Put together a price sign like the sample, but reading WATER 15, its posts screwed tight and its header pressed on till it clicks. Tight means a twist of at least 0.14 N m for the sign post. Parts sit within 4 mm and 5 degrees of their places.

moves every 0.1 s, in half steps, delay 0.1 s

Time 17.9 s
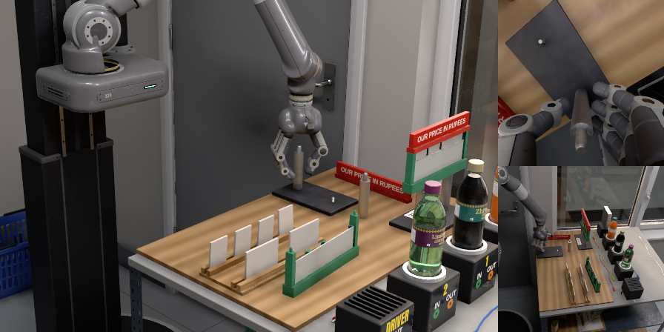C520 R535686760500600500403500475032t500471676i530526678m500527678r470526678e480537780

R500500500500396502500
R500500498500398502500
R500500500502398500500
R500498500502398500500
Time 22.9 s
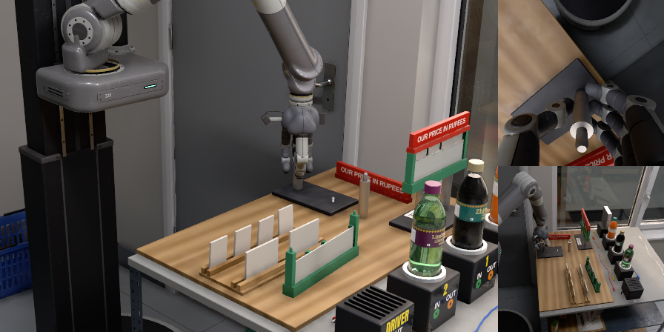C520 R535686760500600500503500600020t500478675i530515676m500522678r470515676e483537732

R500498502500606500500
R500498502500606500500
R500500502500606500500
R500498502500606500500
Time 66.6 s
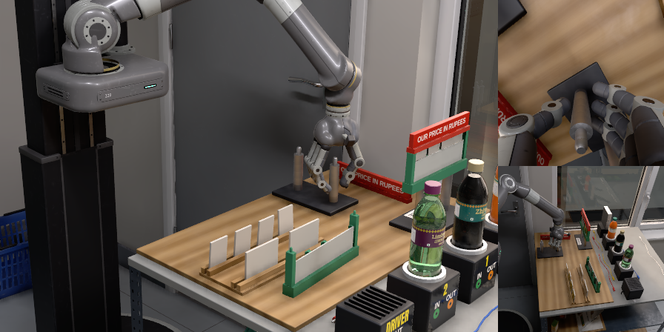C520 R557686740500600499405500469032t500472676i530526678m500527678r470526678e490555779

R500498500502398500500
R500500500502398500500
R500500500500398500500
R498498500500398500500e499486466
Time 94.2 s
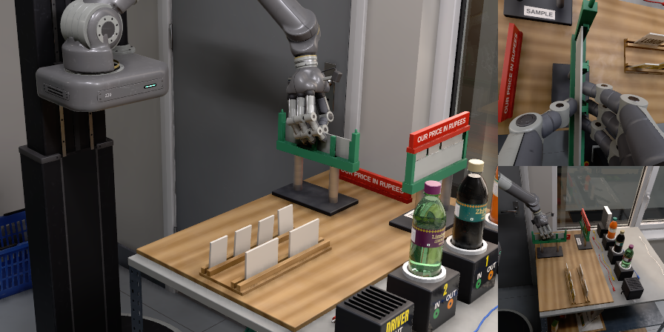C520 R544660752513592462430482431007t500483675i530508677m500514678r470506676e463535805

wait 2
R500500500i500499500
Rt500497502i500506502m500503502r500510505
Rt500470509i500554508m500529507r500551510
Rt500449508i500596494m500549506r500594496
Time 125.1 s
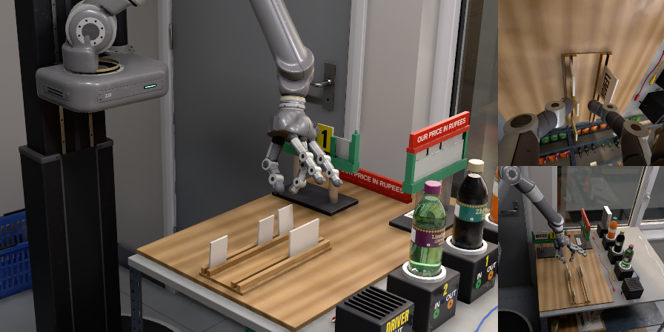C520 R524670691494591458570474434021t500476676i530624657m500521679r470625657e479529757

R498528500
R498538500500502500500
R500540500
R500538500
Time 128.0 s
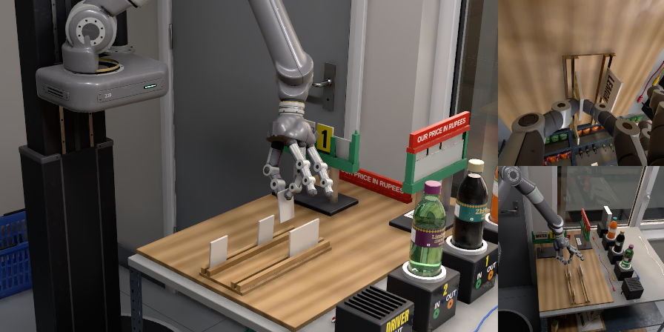C520 R523673692494591458570474433001t500485676i530605671m500509678r470605671e481532757

Ri500496502r500496502
hold
R500496500502498500500
R502480502502492500500
R505462506504484502500
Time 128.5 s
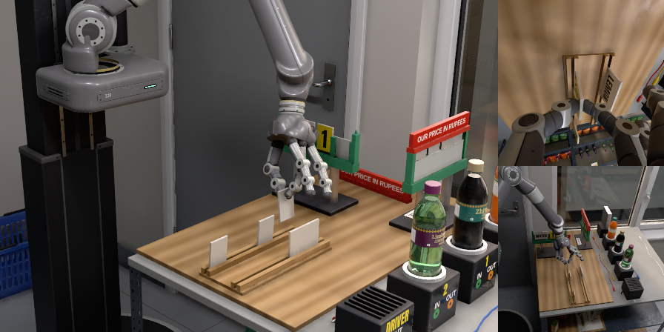C520 R523672692494591459570474433001t500485676i530601673m500509678r470601673e480531757

R512448517506472503500
R520438524509464505500
R527434536509456507500
R532436541509450507500
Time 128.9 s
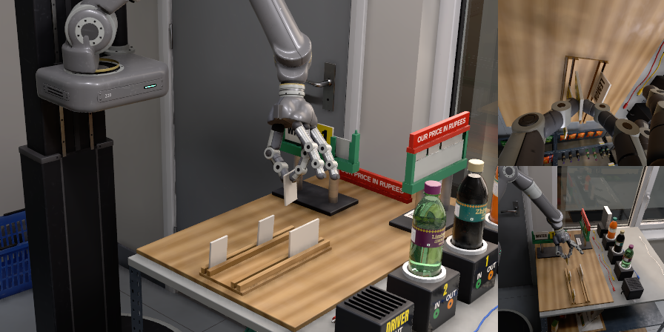C520 R526661695500592462583479448001t500485676i530600674m500509678r470601673e472521754

R536440545507448505500
R538444547506448503500
R539450549506448501500
R539452549504448502500
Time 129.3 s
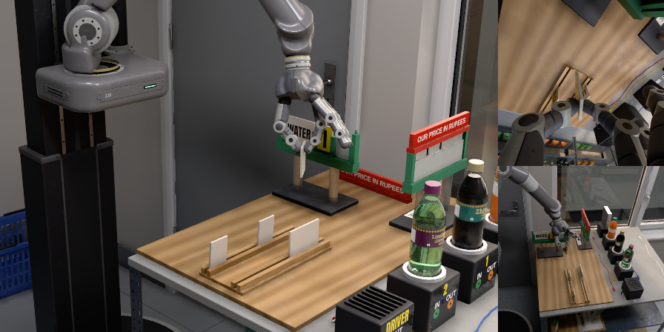C520 R534648705510594469597484484001t500485676i530600674m500509678r470601673e461513749

R541454551502448502500
R543456552500446500500
R543458554500446498500
R543460556498448498500
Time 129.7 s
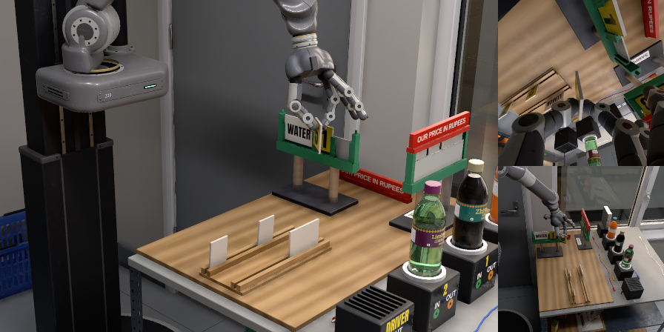C520 R544637717521595476596485525001t500485676i530600674m500509678r470601673e455508746

R547460558496450496500
R548466560496452496500
R543482554496458496500
R536500543498468496500
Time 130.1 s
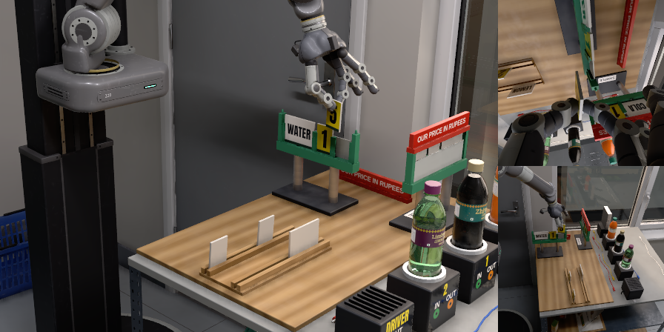C520 R554629731530594483579485560001t500485676i530600674m500509678r470601673e453507745

R522522524500482496500
R510538505
R502538496
R502528496
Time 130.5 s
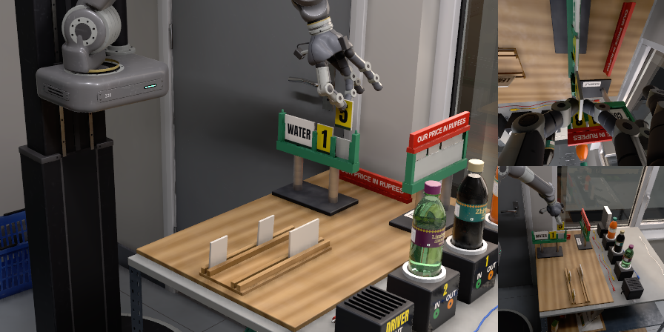C520 R560633736534593487568485572001t500485676i530600674m500509678r470601673e457510745

R500514498
hold
hold
R500500500
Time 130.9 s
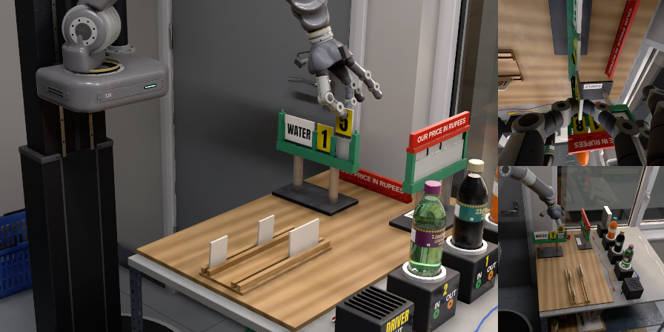C520 R560637736535593487568484572001t500485676i530600674m500509678r470601673e459511744

hold
hold
R500502500
R500506500498500500500
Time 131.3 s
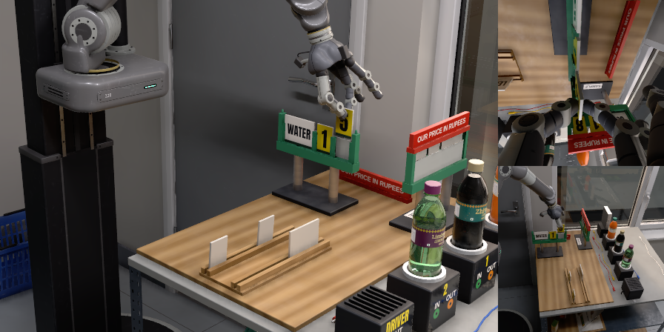C520 R560637736535593487568484572001t500485676i530600674m500509678r470601673e459511744

R500512500
R500514500
R500514500
R500510500
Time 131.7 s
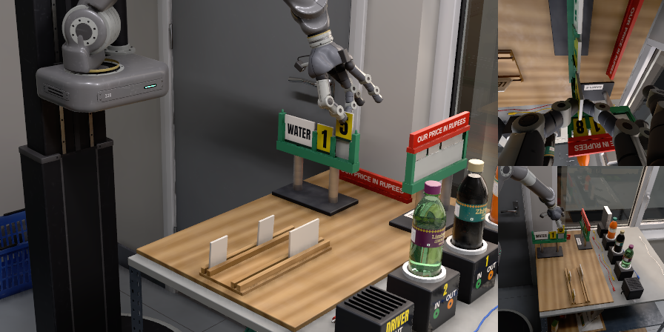C520 R560639736535593486568485572001t500485676i530600674m500509678r470601673e460512745

hold
R498500500
R498500500
hold
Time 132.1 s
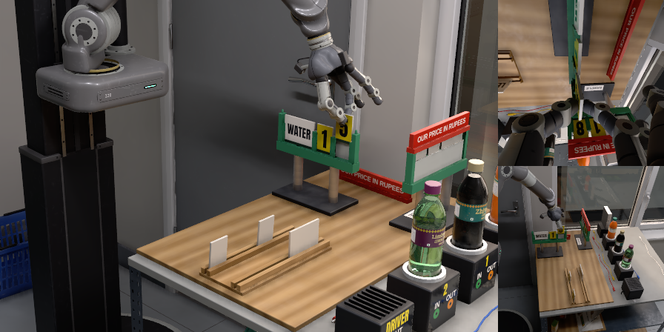C520 R560640736535593486568485572001t500485676i530600674m500509678r470601673e461512745

R500508500
R500522500
R500534500
R500538500
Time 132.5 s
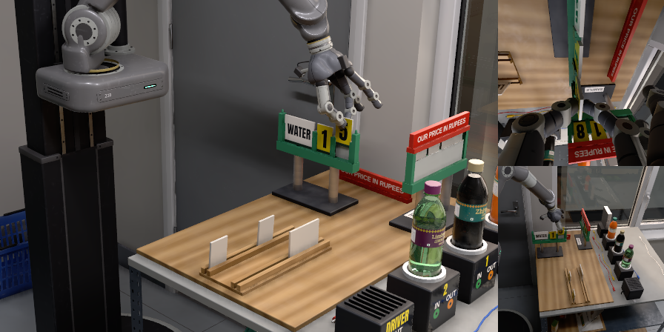C520 R560644736535593487568485572001t500485676i530600674m500509678r470601673e462513745

R498536498
R498528498
R498518500
hold
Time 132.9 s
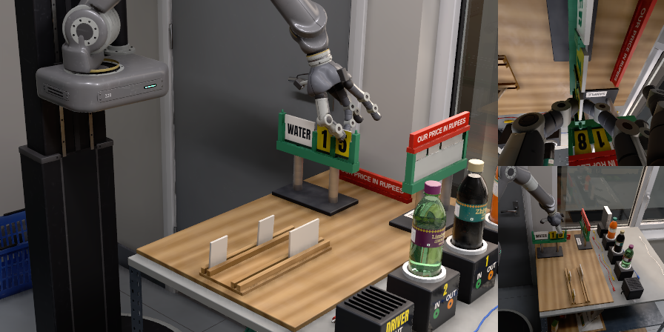C520 R560651736534593487568485572001t500485676i530600674m500509678r470601673e466517746

hold
hold
hold
Rt500502500i500499501m500496499r500499501
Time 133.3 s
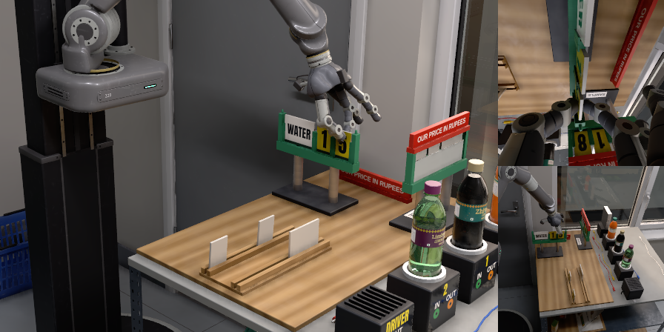C520 R560652736535593486568485572001t500485676i530600674m500509678r470601673e467517746

Rt500482507i500497502m500511504r500496502
Rt500456509i500493503m500550507r500493503
Rt500436504i500491504m500564504r500491504
Rt500439495m500565496
Rt500461493
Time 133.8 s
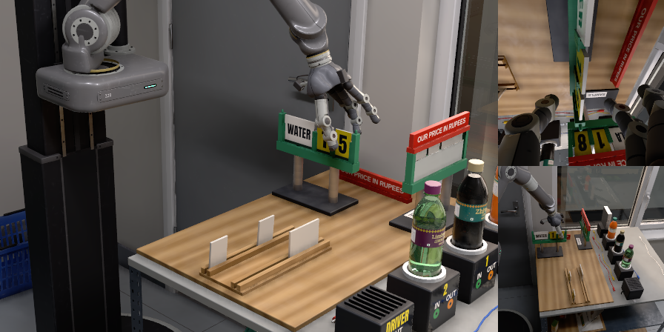C520 R560652736535593486568485572096t500440686i530593677m500559686r470593677e467517746

Rt500478493m500522494
Rt500488494
Rt500492496m500504498
Rt500496498
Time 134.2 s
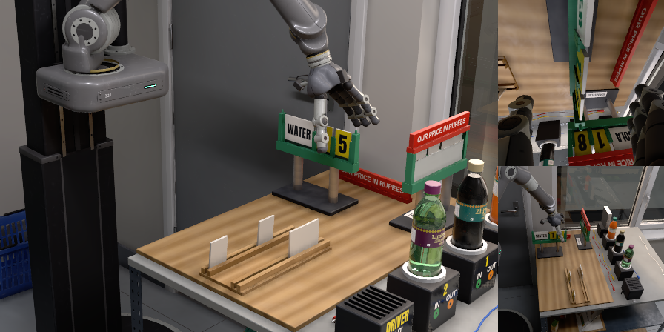C520 R560651736535593486568485572152t500411678i530591678m500590679r470591678e467517746

hold
hold
R500478500t500508500i500491500m500492500r500491500
R502456502t500512500i500487500m500488500r500487500
